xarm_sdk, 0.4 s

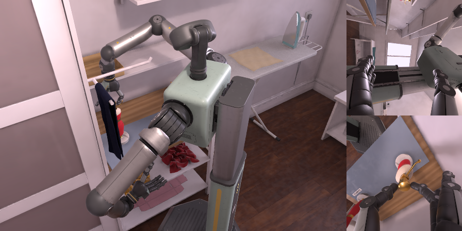R 571 -75 1026, 1 0 -100, 91 41 0, 27, tips 0 -23 144, 23 87 141, 0 21 146, -23 79 145. L 195 140 865, -32 -90 30, 19 25 95, 126, tips 0 76 145, 23 -74 147, 0 -74 147, -23 -74 147. Base. Camera -319 948 2004, 35 -69 -63, -90 -44 -2
right.set_servo_cartesian([571.2, -75.4, 1025.5, 179.8, 0.4, 113.9])
right.set_gripper_position(182)
right.move_thumb(0.0, -23.3, 144.4)
right.move_index(23.0, 87.0, 141.4)
right.move_middle(0.0, 21.5, 146.5)
right.move_ring(-23.0, 78.7, 145.1)
left.set_servo_cartesian([195.1, 140.0, 864.9, 72.2, 4.8, -21.4])
left.set_gripper_position(850)
left.move_thumb(0.0, 75.7, 144.9)
left.move_index(23.0, -74.1, 146.5)
left.move_middle(0.0, -74.1, 146.5)
left.move_ring(-23.0, -74.1, 146.5)
base.move(0.0, 0.0, 0.0)

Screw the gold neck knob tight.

right.set_servo_cartesian([572.7, -73.8, 1025.9, 180.1, 0.0, 163.7])
right.set_gripper_position(256)
right.move_thumb(0.0, -28.5, 144.4)
right.move_index(23.0, 97.9, 133.4)
right.move_middle(0.0, 27.3, 146.3)
right.move_ring(-23.0, 100.5, 131.4)
left.set_servo_cartesian([195.3, 139.9, 864.9, 72.3, 4.7, -21.4])
left.move_thumb(0.0, 75.8, 144.9)
base.move(0.1, 0.0, 0.0)
